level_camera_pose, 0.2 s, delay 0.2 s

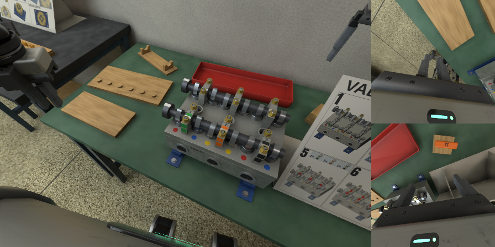R 376 210 321, 0 100 0, 82 0 -57, 96. L -322 289 278, 0 100 0, 98 0 19, 20. Base. Head 14 53. Camera 462, 0 80 60, 100 0 0
R594553330500600500582500443096 L420572319500600500598500519020 B500500500 E500500

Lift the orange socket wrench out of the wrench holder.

R610570334500600500567500426096 L419572319
